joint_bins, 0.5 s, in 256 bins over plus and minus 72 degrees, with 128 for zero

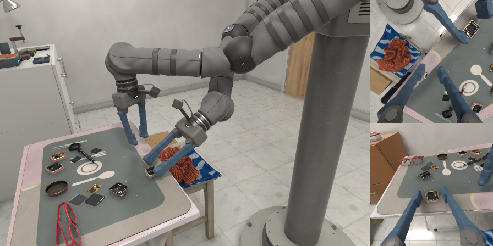R joints 54 -15 -109 54 2 -47 -70, 571 290 730, 72 50 -48, 57 -82 0, 54. L joints 48 -13 12 49 120 121 110, 648 161 749, -5 0 -100, 47 88 -2, 36. Camera 417 857 1128, 10 -90 -43, -100 -8 -6

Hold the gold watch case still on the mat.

127 127 128 125 125 130 130 112 126 125 133 131 139 111 122 73
